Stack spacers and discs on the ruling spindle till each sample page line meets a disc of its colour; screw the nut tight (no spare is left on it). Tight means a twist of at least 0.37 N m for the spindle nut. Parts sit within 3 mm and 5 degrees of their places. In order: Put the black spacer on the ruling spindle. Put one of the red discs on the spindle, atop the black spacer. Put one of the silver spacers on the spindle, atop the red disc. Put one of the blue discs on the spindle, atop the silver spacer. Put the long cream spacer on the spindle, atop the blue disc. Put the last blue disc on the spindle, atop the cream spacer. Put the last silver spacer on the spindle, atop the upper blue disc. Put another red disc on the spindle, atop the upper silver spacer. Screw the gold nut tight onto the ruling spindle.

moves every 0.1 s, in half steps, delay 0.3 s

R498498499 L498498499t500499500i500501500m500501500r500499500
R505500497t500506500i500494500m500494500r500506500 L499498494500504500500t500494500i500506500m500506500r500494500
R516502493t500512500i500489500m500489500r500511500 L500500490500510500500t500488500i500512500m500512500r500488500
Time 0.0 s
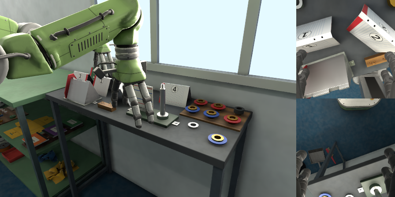C522 R487561378500600500446500584126t518426647i518574647m482574647r482426647e430513327 L445561492500600500554500416126t518574647i518426647m482426647r482574647e395514434

R537506484t500511500i500489500m500489500r500511500 L504500485500518500500t500489500i500512500m500512500r500488500
R559510476t500509499i500489499m500489499r500510499 L507500482500526500500t500491500i500511500m500511500r500489500
R577514473t500506500i500489500m500489500r500511500 L505498481500532500500t500494500i500511500m500511500r500489500
R587516470t500505500i500489500m500489500r500511500 L505500481500534500500t500495500i500511500m500511500r500489500
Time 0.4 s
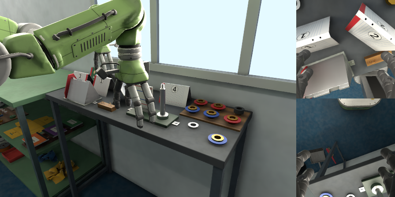C522 R491562376500600500446500584111t518437647i518564647m482564647r482436647e432513328 L445561490500600500547500412110t518563647i518437647m482437647r482563647e395515434

R591516468t500505500i500488500m500488500r500512500 L505500481500534500500t500495500i500511500m500511500r500489500
R590516466t500507500i500489500m500489500r500511500 L504500483500534500500t500493500i500511500m500511500r500489500
R586514467t500508500i500489500m500489500r500511500 L504498483500534500500t500492500i500511500m500511500r500489500
R581512471t500508500i500488500m500488500r500512500 L504500483500534500500t500491500i500512500m500512500r500488500
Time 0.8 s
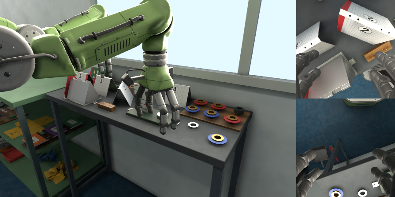C522 R509566370499600500446500584090t518444647i518551647m482551647r482449647e444513332 L447562487500600500524500403090t518556647i518450647m482450647r482550647e395516431

R563510477t500509500i500488500m500488500r500512500 L504500483500534500500t500491500i500512500m500512500r500488500
R541506485t500509500i500488500m500488500r500512500 L505500481498534499500t500491500i500512500m500512500r500488500
R519502492t500509500i500488500m500488500r500512500 L504500480498534499500t500492500i500512500m500512500r500488500
R505500497t500510500i500495500m500495500r500505500 L501500483500534500500t500490500i500506500m500506500r500494500
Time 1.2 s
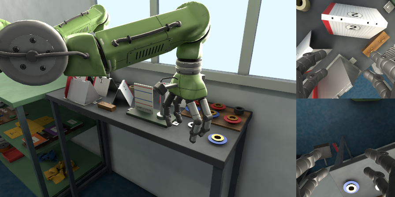C522 R526569364499600500446500584067t518454647i518537647m482537647r482463647e456511334 L448562483500600501499501400066t518545647i518463647m482463647r482537647e395517430

Rt500512500i500495500m500495500r500505500 L501498486500526500500t500488500i500505500m500505500r500495500
Rt500512500 L503500487500518500500t500488500
Rt500504499i500490498m500490498r500510498 L503500490500510500500t500491498i500516496m500516496r500484496
R498498499t500514496i500476492m500476492r500524492 Lt500498500i500501500m500501500r500499500
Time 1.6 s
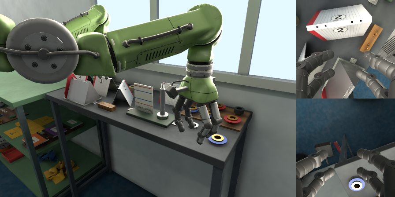C522 R529569363500600500446500584042t518469647i518527647m482527647r482473647e458511334 L449562480500600500474500403041t518531647i518474647m482474647r482526647e394518428

Rt500503499i500496499m500496499r500504499 Lt500499500i500498500m500498500r500502500
Rt500501501i500508502m500508502r500493502
Ri500514504m500514504
hold
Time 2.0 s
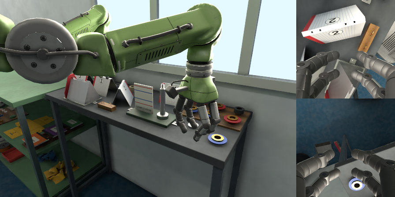C522 R529569363500600500446500584016t518479644i518511643m482511643r482489643e458511334 L450562479500600500471500404031t518526647i518478646m482478646r482522646e395519427

L497498497
R496498499 L497496497
hold
L497498497
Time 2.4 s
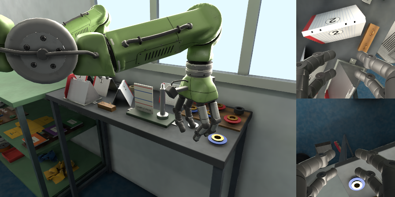C522 R529569363500600500446500584033t518475647i518525647m482525647r482476647e458511334 L449562479500600500471500404034t518525647i518475646m482475646r482525646e394518427

hold
hold
hold
B506497505
